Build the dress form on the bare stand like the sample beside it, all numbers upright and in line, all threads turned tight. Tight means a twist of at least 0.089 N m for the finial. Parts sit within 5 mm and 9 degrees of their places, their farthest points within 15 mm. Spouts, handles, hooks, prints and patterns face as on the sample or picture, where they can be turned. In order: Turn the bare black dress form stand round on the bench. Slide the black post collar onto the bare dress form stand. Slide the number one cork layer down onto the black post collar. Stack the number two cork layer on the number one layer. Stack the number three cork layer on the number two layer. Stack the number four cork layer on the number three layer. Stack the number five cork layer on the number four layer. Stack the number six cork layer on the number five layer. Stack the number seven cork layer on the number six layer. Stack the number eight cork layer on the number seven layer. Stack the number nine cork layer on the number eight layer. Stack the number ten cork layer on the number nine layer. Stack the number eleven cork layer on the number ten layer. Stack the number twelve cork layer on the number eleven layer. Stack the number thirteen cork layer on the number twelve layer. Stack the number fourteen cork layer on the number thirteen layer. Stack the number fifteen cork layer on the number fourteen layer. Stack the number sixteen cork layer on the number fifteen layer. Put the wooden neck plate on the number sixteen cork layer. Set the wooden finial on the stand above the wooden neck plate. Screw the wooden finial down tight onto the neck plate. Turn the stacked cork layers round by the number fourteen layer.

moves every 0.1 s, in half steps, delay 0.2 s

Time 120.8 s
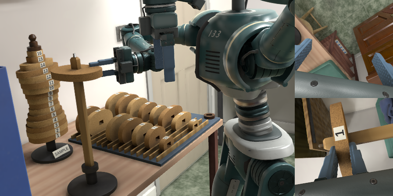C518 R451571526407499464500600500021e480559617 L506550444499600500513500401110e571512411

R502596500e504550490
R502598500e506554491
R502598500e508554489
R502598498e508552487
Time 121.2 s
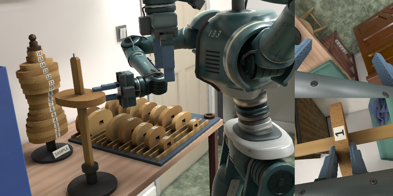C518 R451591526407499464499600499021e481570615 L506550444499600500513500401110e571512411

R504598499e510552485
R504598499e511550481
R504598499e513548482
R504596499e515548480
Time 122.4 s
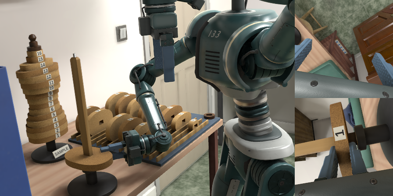C518 R450636526406499465499600500021e488593606 L506550444499600500513500401110e571512411

R506504499
R508506499
R508508499
R508510499
R510512500
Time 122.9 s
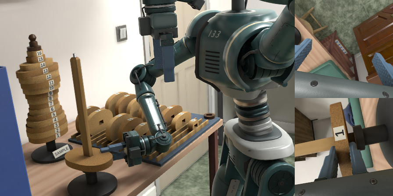C518 R450637526407499465499600500021e488594605 L506550444500600500513500401110e571512411

R510510500
R500498500500500500500
R500494500
hold
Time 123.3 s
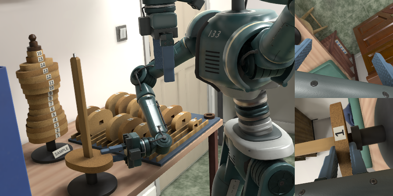C518 R450638526407499465499600500021e489595605 L505550444500600500513500401110e571512411

hold
hold
hold
R502496500500500500512
hold
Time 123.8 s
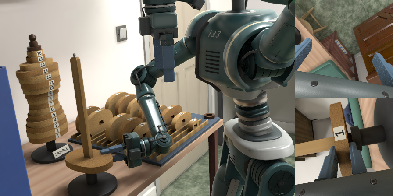C518 R450638526406499465499600500021e488595605 L506550444499600500513500401110e571512411

hold
hold
hold
hold
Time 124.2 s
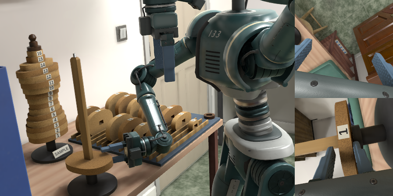C518 R451637526407499464499600500033e488594605 L506550444499600500513500401110e571512411

R498498500
R498496500
hold
R500498500
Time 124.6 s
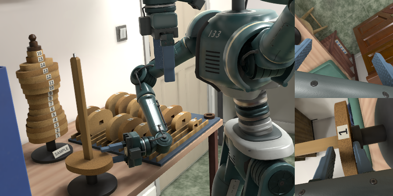C518 R450637526407499465499600500033e488594606 L506550444499600500513500401110e571512411

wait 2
R506500501
R512500504
R525500508
R534498514
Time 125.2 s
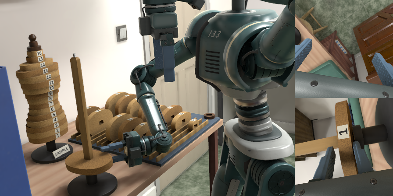C518 R451637526407499465499600500033e488594606 L506550444499600500513500401110e571512411

R544492517500500498500
R545486523501502496500e519512533
R535482536502504490500
R518478550503506484500
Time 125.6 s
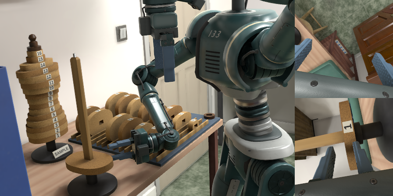C518 R460635530406500465500600500033e491596610 L506550444499600500513500401110e571512411

R494476566502508476500
R473478579503510470500
R457484590504510464500e512422589
R450490597504508462500e520412588
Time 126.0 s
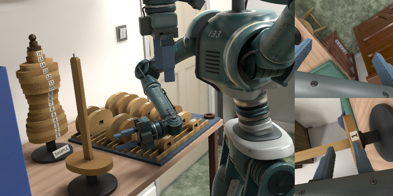C518 R459631543406516470517599502033e493589625 L506550444499600500513500401110e571512411

R448494601504508460500e533410588
R450494601504510460500e544420580
R454490598506514462500e542424565
R461492595508516465500e537436546
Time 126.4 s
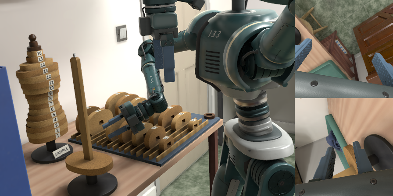C518 R447629566414546478546589503033e499571643 L506550444499600500513500401110e571512411

R468492590509518467500e531448533
R474490587511522469500e524452526
R481488582513526472500
R485486581515528472500
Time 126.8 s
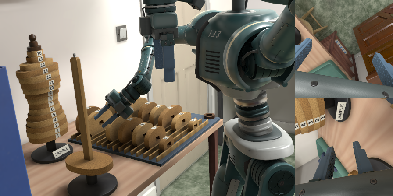C518 R441627582423563491563577502033e506559651 L506550444499600500513500401110e571513411

R487486579515528472500
R487486579515528472500
R489486579515526472500
R491486580515526472500
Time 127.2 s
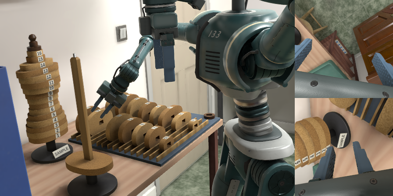C518 R437623601439578514578562495033e507553653 L506550444499600500513500401110e571512411

R495486582515528472500e495478495
R501488583513528472500
R505490586513526472500
R510494591513526472500
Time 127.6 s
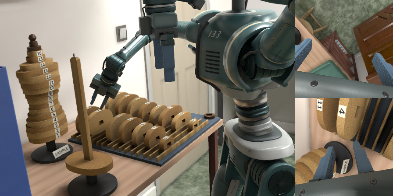C518 R436621618460586532587546484033e507549652 L506550444499600500513500401110e571512411

R512494593513526472500
R514494593513526470500
R516494594513526470500e487492490
R518494594511526471500
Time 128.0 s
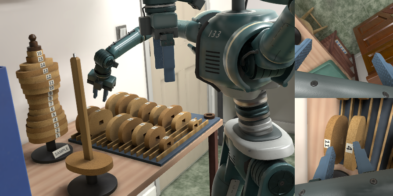C518 R438619637486588545591529471033e507549652 L506550444499600500513500401110e571512411

R518494592511528471500
R518498590513526472500
R517506582513524472500
R519514572511524471500
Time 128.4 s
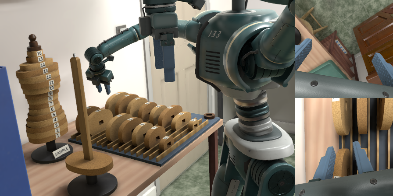C518 R441619656513584552589513456033e503549649 L506550444499600500513500401110e571512411

R520520556508520475500
R518522541507516481500
R512520524504510488500
R508516513503506492500
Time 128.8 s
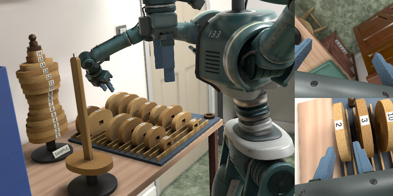C518 R444623666533578553584502445033e497553644 L506550444499600500513500401110e571512411

R503510505
hold
hold
hold
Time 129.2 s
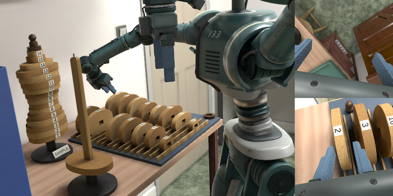C518 R445625668537576553582500443033e495555642 L506550444499600500513500401110e571512411

R499504504
R501512508
R502524514498500500500
R503534519
R505538519e497514493
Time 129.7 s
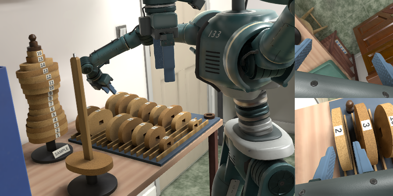C518 R446627670537577553582500443033e495557642 L506550444499600500513500401110e571512411

R507538517
R508528513
R507518509
R503508505
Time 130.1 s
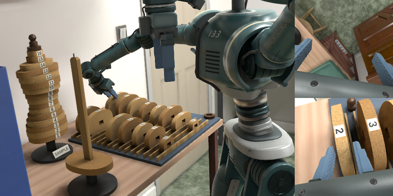C518 R447635673537577553582500443033e494560640 L506550444499600500513500401110e571512411

hold
hold
R500500500500500500467
hold
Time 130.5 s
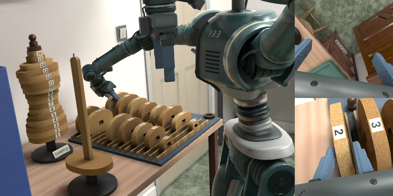C518 R447636674537577552582500443033e495561641 L506550444499600500513500401110e571512411

hold
hold
hold
R500492498
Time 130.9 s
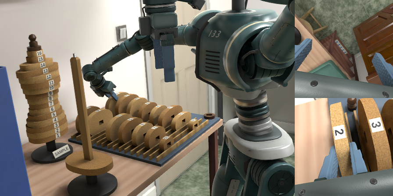C518 R447636674537577553582500443021e495561641 L506550444499600500513500401110e571512411

R500480498
R500458500
R500438500
R498416498
R499402496500502500500e516450515
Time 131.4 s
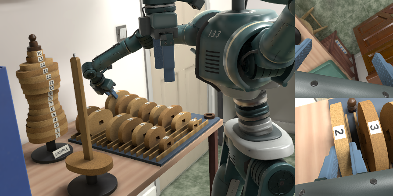C518 R447630674536577553582500443021e497557643 L506550444499600500513500401110e571512411

R499400484499504504500
R495408469496506510500
R492424448494508515500
R491438428493512521500
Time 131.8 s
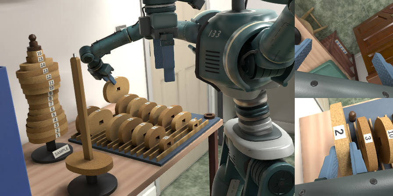C518 R447608671535579551581502441021e501547647 L506550444499600500513500401110e571512411

R488452407492514525500
R486460395489516531500
R485466388489518533500e508478501
R485468388487518532500
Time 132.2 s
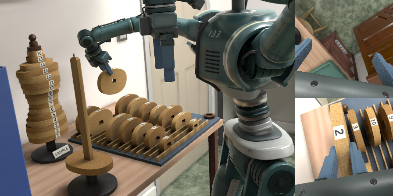C518 R445598656526586544575511435021e504543649 L506550444499600500513500401110e571512411

R484466386487518532500
R482464386486518534500
R482464386488518535500
R483464388488518535500e486480484
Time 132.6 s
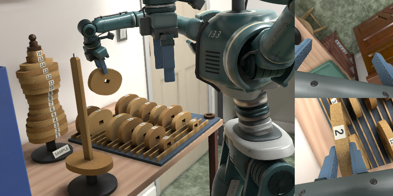C518 R443591632509594533562520425021e504539649 L506550444499600500513500401110e571512411

R483462388487518532500e487476482
R483458392485518530500e481478477
R486450397480516523500e478478472
R487442403477514517500e480474471
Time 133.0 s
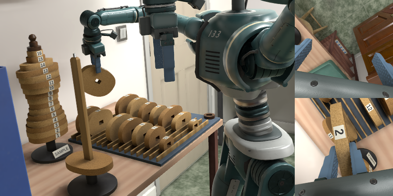C518 R440582606488597523544526414021e501535645 L506550444499600500513500401110e571512411

R490430409472510508500
R493420416467508501500
R496412420464506496500
R496408422462504496500
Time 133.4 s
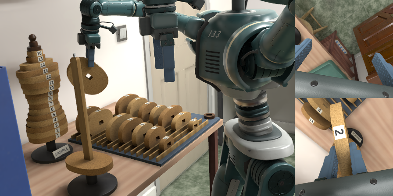C518 R438568587483598505536511407021e497530638 L506550444499600500513500401110e571512411

R496404422462504496500e489470468
R496404422462504494500
R496404422462504494500
R496406422462506496500
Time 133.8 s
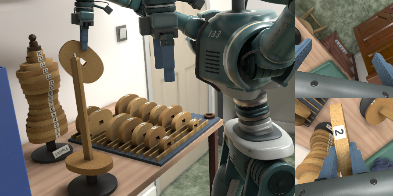C518 R438548570488597479533484407021e495524631 L506550444499600500513500401110e571512411

R496404424462506496500
R496404424462506496500e490474458
R497414429462504496500e490480462
R498430435462504494500e492490472
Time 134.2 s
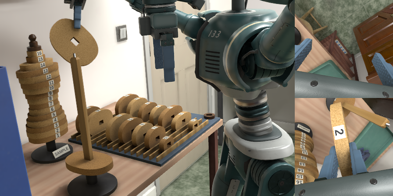C518 R438528554491588454528458414021e492519622 L506550444499600500513500401110e571512411

R498454447463502492500
R499476457465500490500
R501500468465496488500
R506518475466494486500
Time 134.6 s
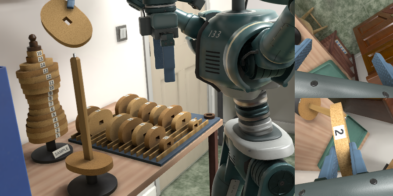C518 R438517543495574433524436427021e490520618 L506550444499600500513500401110e571512411

R507530481466494484500
R506534485466494484500
R506534485466494486500
R505532483466494486500
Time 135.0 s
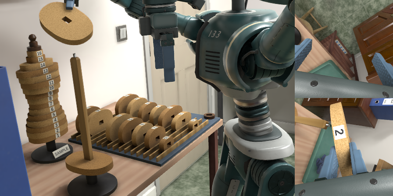C518 R439522538505556417519418446021e487531624 L506550444499600500513500401110e571512411

R505532483466494486500
R505532483466494486500
R506532485466496486500e494580509
R506532487468496487500e497588504 Le498500500
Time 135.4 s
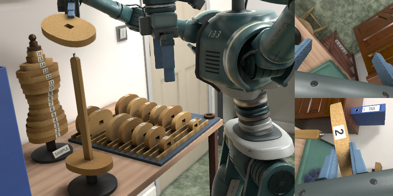C518 R440528535513536408512407466021e486544628 L506550444499600500513500401110e571512411

R504536488469498489500e498590498
R502538488471500489500e506586499
R502538490475502492500e509576497
R503534494481502495500e509564495
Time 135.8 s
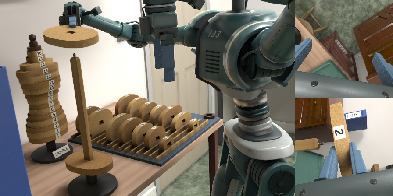C518 R441535533517513402504401488021e486562628 L506550444499600500513500401110e571513411

R502526498e507548493
R502520498496500499500
R500508498498500500500
hold
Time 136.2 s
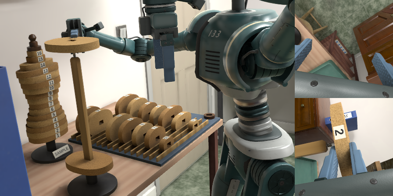C518 R441541532516501401500400499021e488573628 L506550444499600500513500401110e571513411

R500500500
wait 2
R499502504
R499506506
R499508508
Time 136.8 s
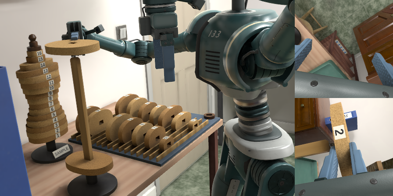C518 R441543532516500401500400500021e488573628 L506550444499600500513500401110e571512411

R499510506
R500510502
R500510500
R500510500
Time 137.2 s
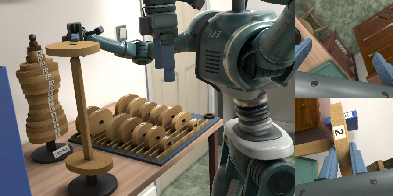C518 R441545533516500401500400500021e489574628 L506550444499600500513500401110e571512411

R500512500
R500512500
R500512500
R502510500
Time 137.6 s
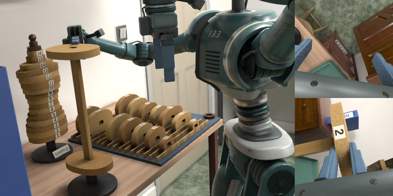C518 R441547533516500401500400500021e489576628 L506550444499600500513500401110e571512411

R502510500
R500510500
R500510500
R500506500498498500500
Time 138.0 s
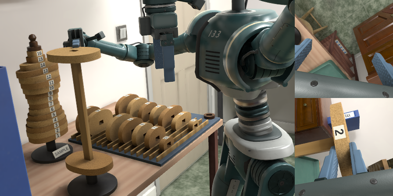C518 R441549533516500401500400500021e490577628 L506550444499600500513500401110e571512411

hold
hold
R500500500
R500502500
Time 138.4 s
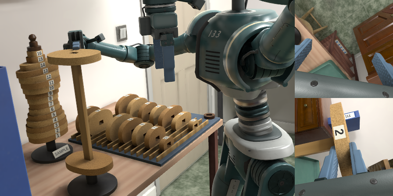C518 R441550533517500401500400500021e490578628 L506550444499600500513500401110e571512411

R500512500
R500526500
R502550500
R502570498500500500500
R502586498
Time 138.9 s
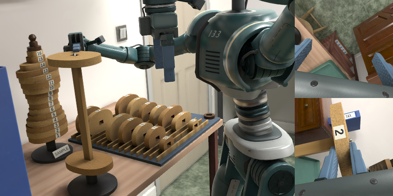C518 R441556533517500401500400500021e491580628 L506550444499600500513500401110e571512411

R500592500e516534499
R502596500
R502596500502500500500
R502596500
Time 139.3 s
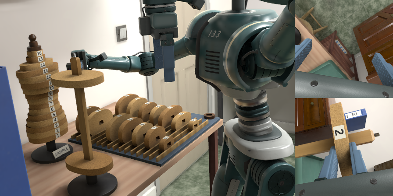C518 R441574533516500401500400500021e494588628 L506550444499600500513500401110e571512411

R502594500
R504594501e512530486
R504594501e511528483
R504596501e510530477
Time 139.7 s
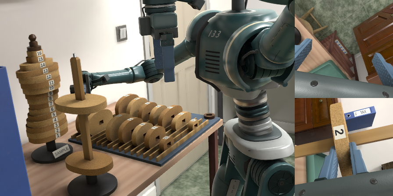C518 R440592533516500401500400500021e498596625 L506550444499600500513500401110e571512411

R504596501e506530473
R506590501e504524472
R506580501
R506566501
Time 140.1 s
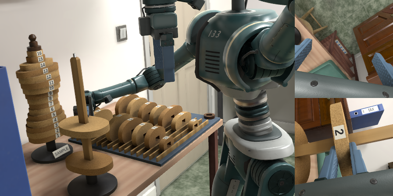C518 R440613533515500401500400500021e499602620 L506550444499600500513500401110e571513411

R506550501
R506534501
R506520501
R506510501
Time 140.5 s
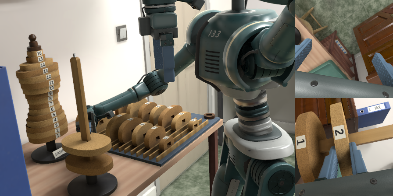C518 R440624533515500401500400500021e500605615 L506550444499600500513500401110e571512411

hold
hold
R500500500500500500500
hold
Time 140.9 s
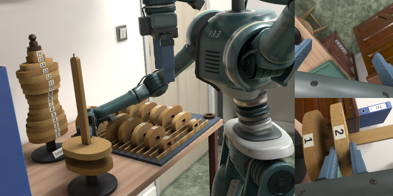C518 R440625533515500401500400500021e500605615 L506550444499600500513500401110e571512411

hold
hold
R500496500500500500512
hold
